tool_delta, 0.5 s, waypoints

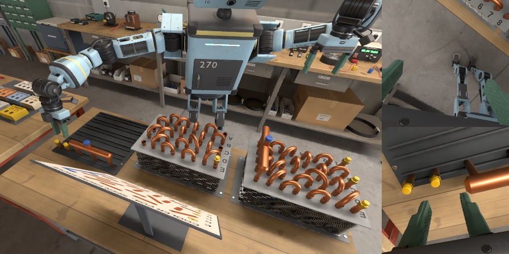R -556 574 560, -6 98 -20, 94 -1 -35, 40. L 508 265 637, 0 100 0, -100 0 -4, 110. Base. Camera 705, 3 67 74, 100 -5 0

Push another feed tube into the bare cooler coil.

R508483547500500500500 L500500500500500500500 B500500500
